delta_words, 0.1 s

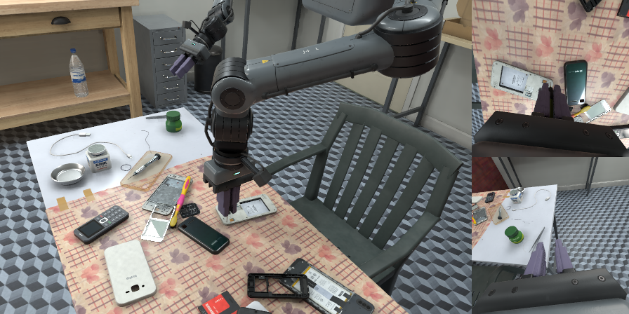R -176 459 1180, -58 58 -58, -71 0 71, 22. L 10 528 585, 0 100 0, -84 0 -55, 10. Base. Camera 579, 3 56 83, 100 -5 0

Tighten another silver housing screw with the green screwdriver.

R right 0 tipaway 0 L ccw 29 close 10
